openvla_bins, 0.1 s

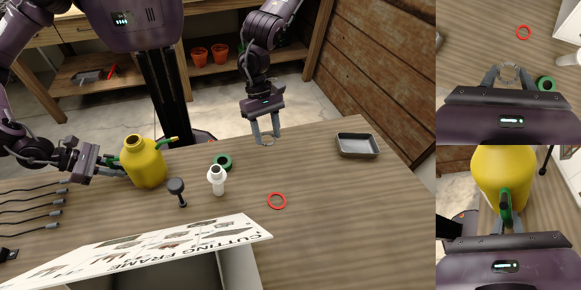R -290 76 681, 82 27 51, 15 75 -64, 16. L 143 -24 653, 25 90 36, -92 34 -20, 50. Base. Camera 1375, -6 -64 -76

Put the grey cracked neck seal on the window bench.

128 128 128 128 128 128 0 129 135 136 128 128 128 93 128 128 128
